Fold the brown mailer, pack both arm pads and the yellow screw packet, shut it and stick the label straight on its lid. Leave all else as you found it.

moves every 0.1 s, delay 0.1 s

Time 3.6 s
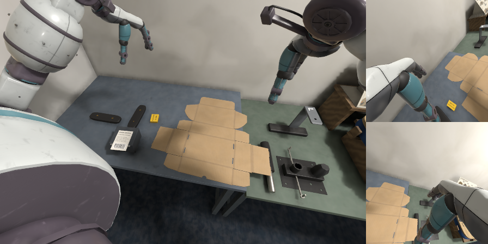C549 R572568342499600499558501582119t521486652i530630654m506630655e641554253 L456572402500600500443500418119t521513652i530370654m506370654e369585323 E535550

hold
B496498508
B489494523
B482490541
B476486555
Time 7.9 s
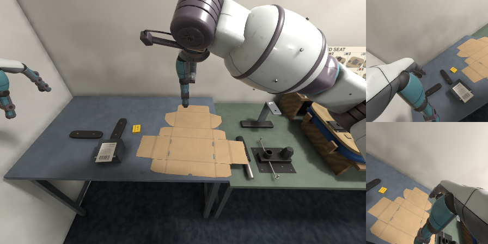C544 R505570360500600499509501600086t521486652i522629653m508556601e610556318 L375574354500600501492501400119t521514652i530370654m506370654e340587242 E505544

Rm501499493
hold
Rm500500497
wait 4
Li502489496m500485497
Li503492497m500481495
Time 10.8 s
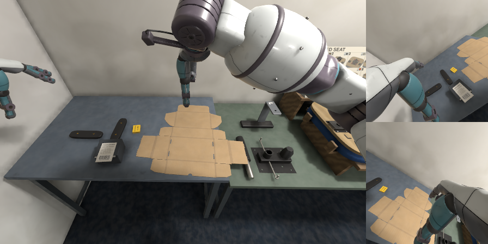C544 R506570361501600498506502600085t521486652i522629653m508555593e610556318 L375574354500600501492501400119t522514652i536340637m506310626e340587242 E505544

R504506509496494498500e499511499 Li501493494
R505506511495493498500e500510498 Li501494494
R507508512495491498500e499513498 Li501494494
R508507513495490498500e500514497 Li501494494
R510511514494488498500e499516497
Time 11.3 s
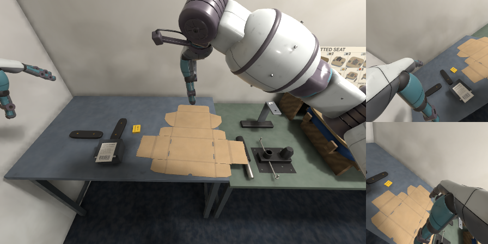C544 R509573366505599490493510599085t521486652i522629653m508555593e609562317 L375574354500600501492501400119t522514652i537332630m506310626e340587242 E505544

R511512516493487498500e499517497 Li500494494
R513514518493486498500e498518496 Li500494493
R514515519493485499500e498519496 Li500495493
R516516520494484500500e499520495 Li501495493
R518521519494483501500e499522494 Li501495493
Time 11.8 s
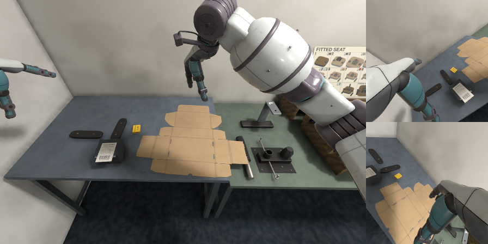C544 R515580375512597479468524592085t521486652i522629653m508555593e609571316 L375574354500600501492501400119t522514652i537325622m506310626e340587242 E505544

R520522520494483501500e499522493
R521523520495482502500e498522492 Li501495493
R522527520496482503500e498524491
R523529520497482504500e498524491
R524532519497481505500e498523490
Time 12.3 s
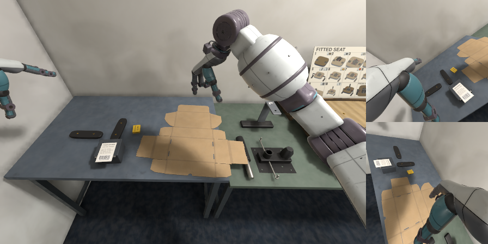C544 R527593385516595475440530574085t521486652i522629653m508555593e608583312 L375574354500600501492501400119t522514652i538322620m506310626e340587242 E505544

R526534518498481506500e499523490
R527536517500482507500e499523489
R527539515501483507500e499523488
R527539514502484507500e498521488
R526540512503485507500e498520488
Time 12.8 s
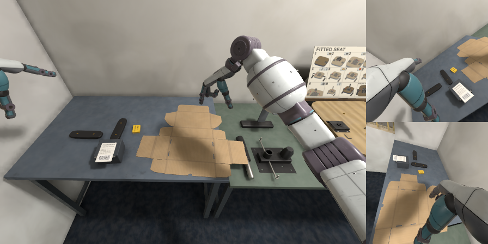C544 R540611394512597478416521550085t521486652i522629653m508555593e607595306 L375574354500600501492501400119t522514652i538322620m506310626e340587242 E505544

R525543510503486508500e498521488
R525542509504487508500e499519488
R524541506505488507500e499518488
R523540504505489507500e499517488
R521539503505490507500e498516489
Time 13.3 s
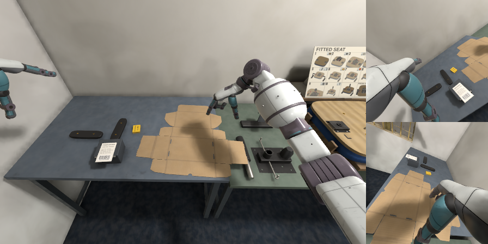C544 R553633399502599487404505528085t521486652i522629653m508555593e606605300 L375574354500600501492501400119t522514652i538322620m506310626e340587242 E505544

R519538501505491506500e499515489
R517535500506493506500e499513490
R516532500505494505500e499512490
R514529499505495504500e499510492
R511526498504496504500e499510492
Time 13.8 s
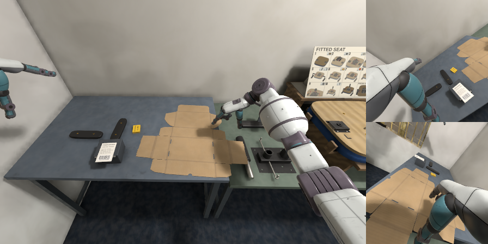C544 R562652400491600495401492514085t521486652i522629653m508555593e605613295 L375574354500600501492501400119t522514652i538322620m506310626e340587242 E505544

R510520498504497503500e499507493
R508517498503497502500e499506495
R506514498502498502500
R504510498501499501500
R502503500501499500500
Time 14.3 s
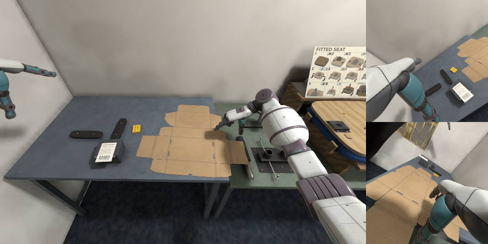C544 R566662399486599500401486509085t521486652i522629653m508555593e604616292 L375574354500600500492500400119t522514652i538322620m506310626e340587242 E505544

hold
hold
hold
R500500500
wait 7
Rt500501500i500493502 L522514508499508502500
Rt500504501i500489502 L545528516499516503500
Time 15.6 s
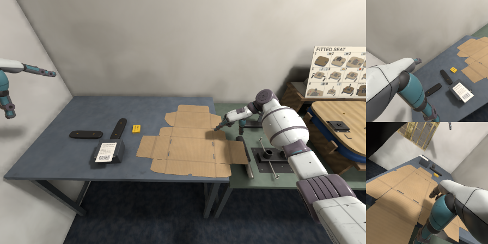C544 R566662399486599501401486508085t521486652i522629653m508555593e605617291 L375574354500600501492501400119t522514652i538322620m506310626e340587242 E505544

Rt500507501i500487501 L556535519499520504500
Rt500509501i500488500 L556534520499520504500e505497524
Rt500511501i500490500 L556534519499520503500e512508532
Rt500511500i500490500 L556533519499521503500e519519537
Rt500511500i500489494 L556535519499521503500e525527540
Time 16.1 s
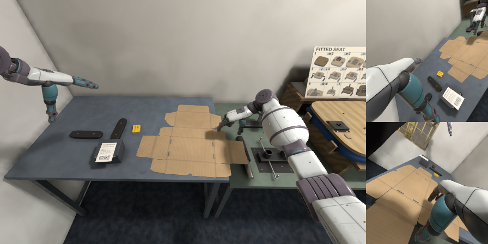C544 R566662400486599501401486508065t522497653i522611654m508555593e604616292 L401590364492600499461496408119t521514652i538322620m506310626e341585254 E505544

Rt500511500i501489489 L556533519499520503500e530529540
Rt500509498i502490484 L555535519499520503500
Rt501510491 L554535518499519503500
Rt502510485i502497492 L553537517499519503500
Rt502510482i501498496 L551539517499519503500
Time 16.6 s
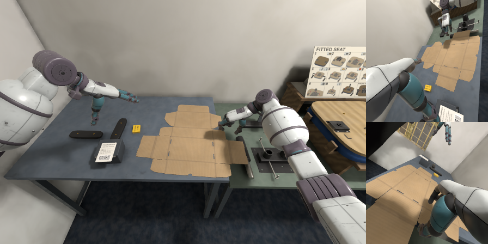C544 R566662399486599501401486508039t522514651i524593639m508555593e604617291 L429609373485599499431489429119t521514652i538322620m506310626e357598274 E505544

Rt500504490 L550540517500518503500
Rt500504494i500499500 L549541516500518503500
Rt500503501i500496499m500500499 L549541515499518503500
Rt500500499i500499500m500499500 L548541515499517503500
Rt500500501i500499500m500499500 L548542516499517503500
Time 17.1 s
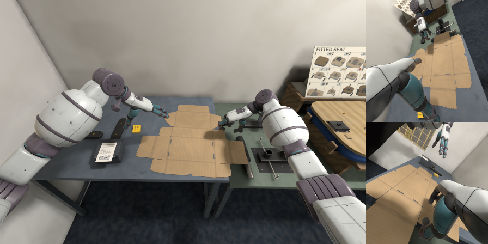C544 R566662399486599501401486508027t524525634i525591635m508555593e605617291 L455631382479598503412482456119t521514652i538322620m506310626e377609290 E505544

Rt500500499i499502501m500500501 L548542516500517503500
L549542516500518503500
Rt500501498i500501500 L549542516499518503500
Rt500500499 L548542515499518503500
L545539514500516503500
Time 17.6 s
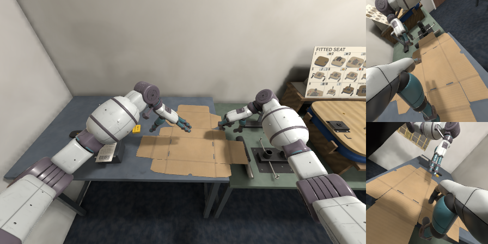C544 R566662399486599501401486508027t524525634i525591635m508554593e605617291 L480653391475596508404476487119t521514652i538322620m506310626e400614303 E505544

L528524509500510502500
L510508503
L499499500501500499500
hold
hold
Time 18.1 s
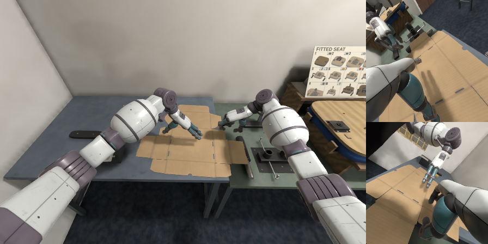C544 R566662399486599501401486508027t524525633i525591635m508554593e604617291 L493664395473596511404472502119t521514652i538322620m506310626e412615309 E505544

hold
hold
R501501500
hold
hold
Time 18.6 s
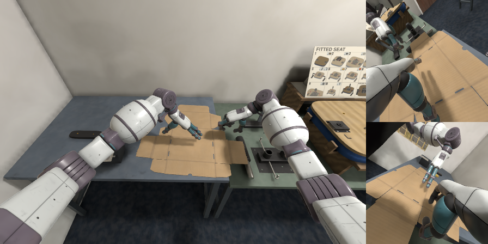C544 R566662399486599501401486508027t524525633i525591635m508554593e604617291 L493664395473596511404473502119t521514652i538322620m506310626e412616309 E505544

hold
hold
L498514503
L497527505
L497531504
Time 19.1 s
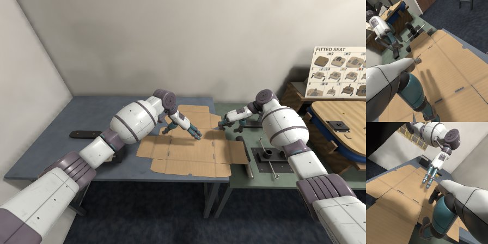C544 R567662400486599501401486508027t524525633i525591635m508554593e604617292 L492668396473596511404473502119t522514652i538322619m506310626e412616309 E505544

L497526504
L498521503
L499517500
R500500500 L500511493
L499511485m500502501
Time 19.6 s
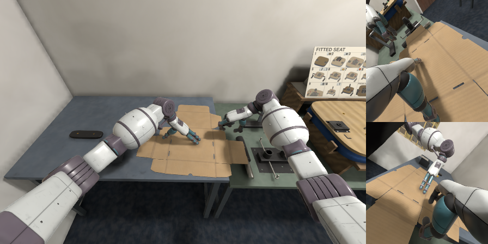C544 R567662400486599501401486508027t524525633i525591635m508554593e605617292 L491678398475596511403474501119t522514652i538322619m506309624e415619307 E505544

L499509478m503502501
L498506474m510504504
L497506475i500495493m514509510
L497508479m515509511
L497513487i500495493m515507509
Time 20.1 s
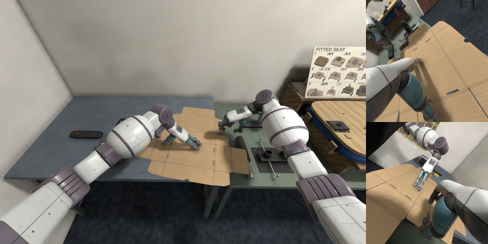C544 R567662400486599501401486508027t524525633i525591635m508554593e604617292 L491680387477597512403477500119t522514652i538321617m508307621e408623300 E505544

L498519495m509507508
L499522498i500499498m502511513
L500524497i500501501m495514517
L501521497i501499499m489514516
L500520498i502496493m485514516
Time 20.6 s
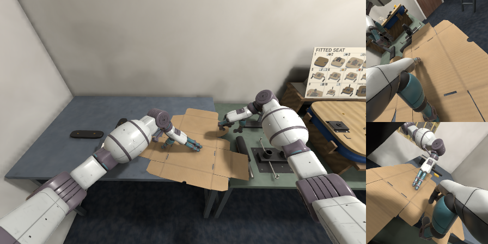C544 R567663400486599501401486508027t524525633i525591635m508554593e605617293 L491683386483598513401483500119t520516651i537319616m511304618e406626297 E505544

Li504495493m485515516
Li505496493m486515516
R501503503500501500500 L499517501i501499498
R503517497500505500500 L499508502i498505507m493515515
R505533491500509500500 L499497503i497507510m498514516
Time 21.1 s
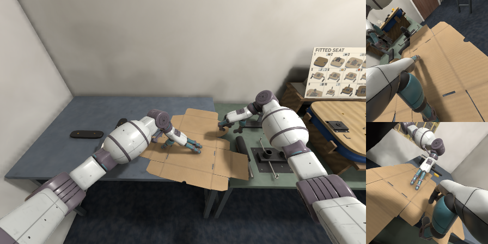C544 R567663400487599501401487509027t524525633i525591635m508554593e605617292 L491683385484598514402483504119t519517651i541316610m501306619e406626297 E505544

R505539487500511501500 L501490506498499512500i498506508m508506509
R504534488501510501500 L501486509499502510500m513508510
R502526491501506500500 L503491511499507508500m515510511
R500520494500503500500 L504498513500511506500m514507506
R499514498 L503507511500509504500m506504502
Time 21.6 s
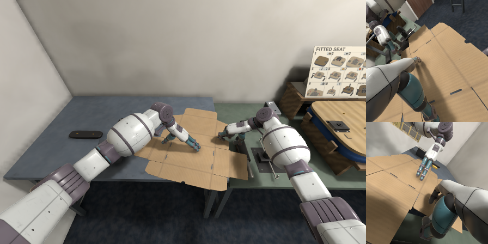C544 R568679393486599504404486524027t524525633i525591635m508554593e606627279 L491677388477596514404476512119t521514652i538323619m512314630e408622301 E505544

R499514499 L501515505m498497496
R499508501 L500520500499502503500m488496495
R500504501 L500523498m485496495
L500524499m485502502
L500525500i501503503m485507509
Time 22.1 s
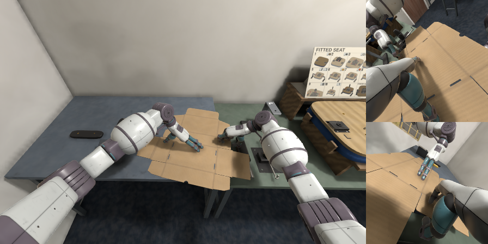C544 R568684393486599504404486525027t524525633i525591635m508554593e605628279 L493682391481597515404479518119t521514652i536321617m507304617e412621304 E505544

L500522499i504506507m487506508
L499519499i507511512m492507510
L499519500501498510500i511511512m498513516
Li512510512m505513517
Li512510510m510513516
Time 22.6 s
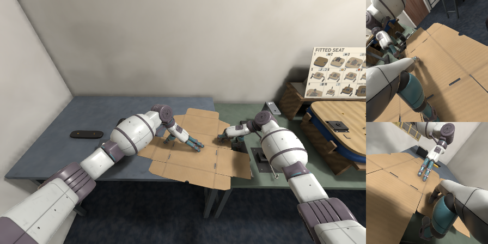C544 R568684393486599504404486525027t524525633i525591635m508554593e605628280 L493683392486598515403483519119t521517651i536321617m502304618e412622304 E505544

R502502506 Li512511511m512514516
R503503508500499500500 L497520498i510510510m511513515
R498503509
R493502507i499500501
R494496505500500499500
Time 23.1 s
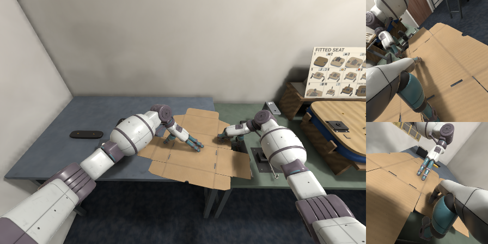C544 R568684395485599503404485524026t524525633i525589634m508554593e604627282 L493683392486598514402484516119t521518650i543323619m510305620e412623303 E505544

R498489503i499502502
R498483503
R495480504
R491477505i500500499
R486475506t500501499
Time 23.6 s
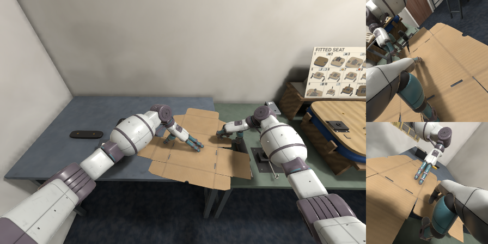C544 R565677396486599504404486524028t524524634i524591636m508554593e605626282 L493683392486598513402484515119t521518650i543323620m510305620e412623303 E505544

R480476507t500502499
R476480508
R472485509
R468491510
R466498511
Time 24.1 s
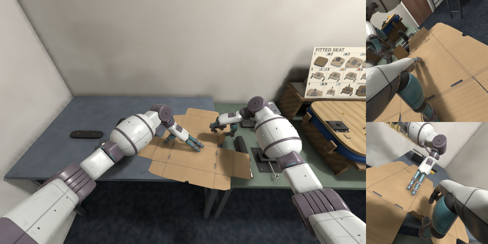C544 R554665398487599504404486524026t524526633i525591635m508554593e602625285 L493683392486598513402484515119t521518650i543323620m510305620e412623303 E505544

R466503511
R468510510
R468516510
R472523509t500500501
R476527508t500499501
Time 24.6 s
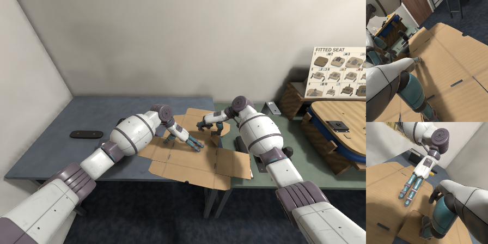C544 R536669403486599503404486524026t524526633i525591635m508554593e592625290 L494683392486598513402484515119t521518650i543323619m510305620e412623303 E505544

R484531506
R490531504
R496520502
R499508501
hold
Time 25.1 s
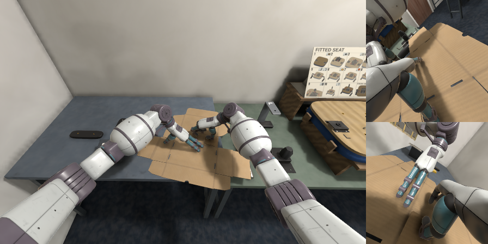C544 R530680405487599504404486524026t524526632i525591635m508554593e585627293 L493683392486598514402484515119t521518650i543323620m510305620e412623304 E505544

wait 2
Rt500499502
hold
Rt500498502
hold
Rt501498502
R501505502t501496503i500502501
R506491501t500492509i498505506
R512474499t497486515i497508512
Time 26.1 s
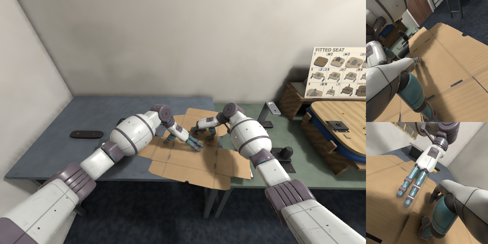C544 R530680405487599504404487524027t524525633i525591635m508554593e585627293 L494683392486598513402484515119t521518650i543323620m510305620e412623303 E505544

R517459496500500500500t496485516i497510516
R519455491501501499500t497492511
R522460479501502494500t500499505
R524468466501503490500t501503501
R524475457502505486500t501502500
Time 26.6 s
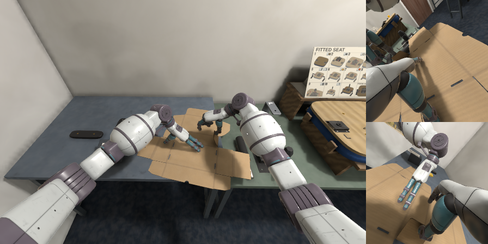C544 R539660399491599506404490525049t520509652i521604653m508554593e596626287 L494683392486598513402484515119t521518650i544323619m511305620e412623303 E505544

R522480451504507485500t500502499
R513486449506510486500
R503493449508514489500
R491502451511518492500t499500500
R482508453514521494500
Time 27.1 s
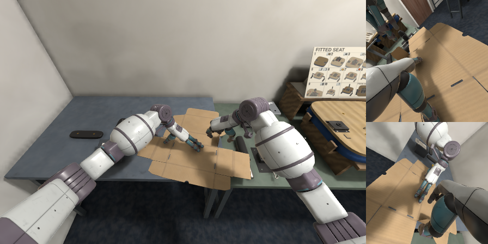C544 R548650374517597515409509541046t521513652i521604653m508554593e614631267 L493683392486598513402484515119t521518650i543323620m511305620e412623303 E505544

R475511455517523496500
R472512456518524497500e486528446
R470513459518524500500e479527446
R471513463518523503500
R472515469516520508500
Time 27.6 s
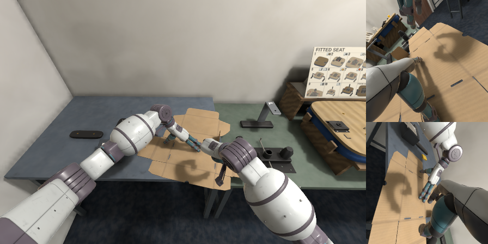C544 R537653350532589532434496575046t520512652i521604653m508554593e610645238 L494683392486598513402484515119t521518650i543323620m511305620e412623303 E505544

R474516475514517512500
R477517482513514516500
R478518487513511520500
R479520490513510522500
R479520490513510522500
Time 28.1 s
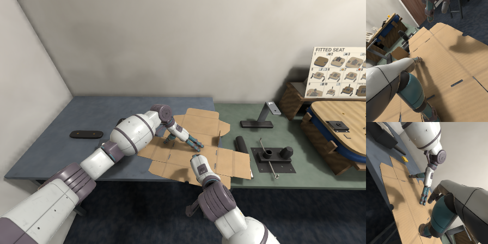C544 R523660338521586546465463586046t520513652i521604653m508554593e589655205 L494683392486598513402484515119t521518650i544323620m511305620e412623303 E505544

R478521490513510522500e451499441
R478520490512509522500e456496450
R485515494508506514500e471496469
hold
R499504503501500501500
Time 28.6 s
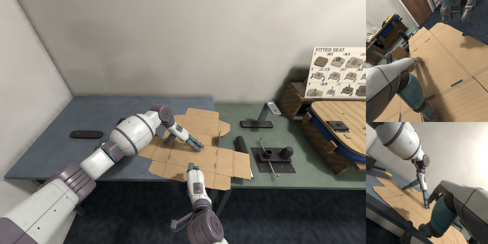C544 R512667333499579561498439579046t520513652i521604653m508554593e569655179 L494683392486598514402484515119t521518650i543323619m511305620e413623303 E505544

Li492499498m494504504
Li487496494m489504504
Li487496494m487506507
Li488501500m491514516
Li495507508m497514516
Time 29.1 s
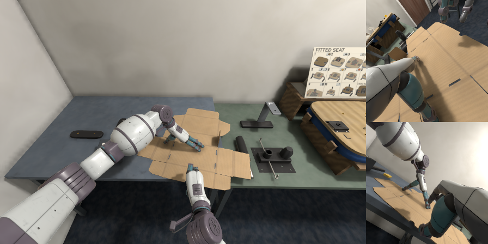C544 R512668333499578562498438578046t520513652i521604653m508554593e568655179 L493683391484598515403482518119t519516651i533318613m502302614e412623304 E505544

R501503504 Li502511514m504513517
hold
R500503503 Li511504506m509509512
Li513507508m512513515
Li513509509m514514516
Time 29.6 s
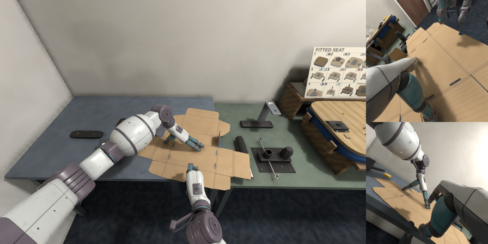C544 R512668334499578562498438578046t520513652i521604653m508554593e568655179 L493683391486598516403483518119t521518650i533320616m503304617e412623303 E505544

R501507502e504501502 Li513509509m513514516
R501519504e512501508 Li511511510m510514516
R501528507e513501510 Li508513512m505514516
R501526511e510502512
R503520512e506502512 Li495502503m492508510
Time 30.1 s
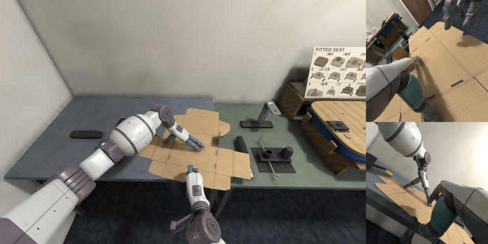C544 R512674335499578562498438578046t520513652i521604653m508554593e571655181 L494683392486598514402483515119t521518650i542322617m512305618e412623303 E505544

R504510515e504503514 Li491502504m487514515
R504501517e504503516 Li489505506m485515516
R503496514e505502514 Li493508509m487515516
R502489511e506501512 Li500510511m493514516
R501482507499500500500t499501500e508501511 Li509511512m500514516
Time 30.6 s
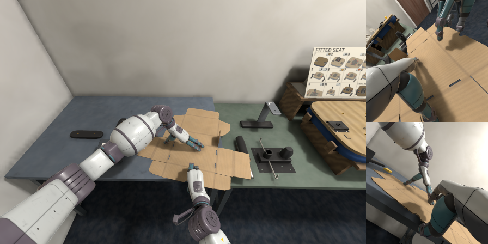C544 R514678342499578562498438578046t520512652i521604653m508554593e574657189 L494683391486598516403483519119t519518650i530320617m500305618e412623303 E505544

R502478507498500500500e510501514
R503476511496500500500t498505500e512502521
R504476516495500500500e513502529
R504479519494500500500t498507500e512502534
R505481522494500500500e511501536
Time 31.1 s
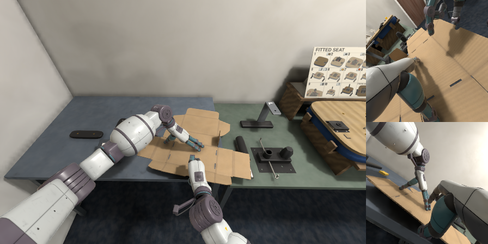C544 R514667345499581559499441581049t520509652i521604653m508554593e579657197 L494683391486598515403483519119t521518650i533321618m502306619e412623303 E505544

R507484524494500500500t499508500e510500538
R509487527494500500500t499508500
R512491529494500499500t499508499
R515494530494500499500t498508499
R517499531495499500500t498508499
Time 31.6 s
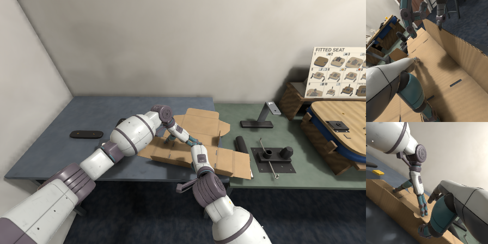C544 R518659356499586551499449586047t521511652i521604653m508554593e583658216 L494683391486598515403484518119t521518650i533322618m503306619e412623303 E505544

R518505531496499500500t497507499
R520510530497500500500e514494524
R520515528498500500500t496505500
R519520526t496503500
R515521521499500500500
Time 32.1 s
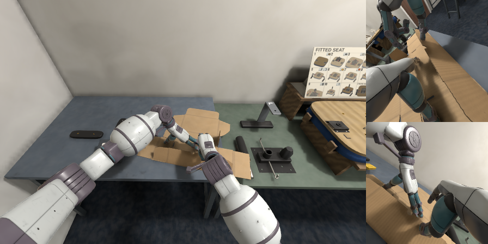C544 R527661370499589545499455589042t520516651i521604653m508554593e589655230 L494683391486598515403484518119t521519650i533322618m503306619e412623303 E505544

R511517514
Rt494505500 Li506502502m506507509
Li511503503m510510513
Rt496505501 Li513505504m513511513
R506513508503499498500 Li513508508m513514516
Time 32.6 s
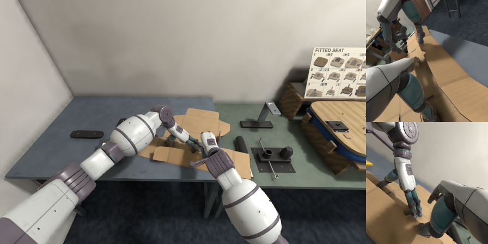C543 R529664374498591542500458591045t525513651i521604653m508554593e590654234 L494683392485598515403483517119t520517650i535320616m504304617e413623304 E505544

Rt496505501 Li512512511m511514516
Rt496505500 Li509511512m508514516
Rt496505500
Rt493505500
Rt496505501 Li495502503m494508510
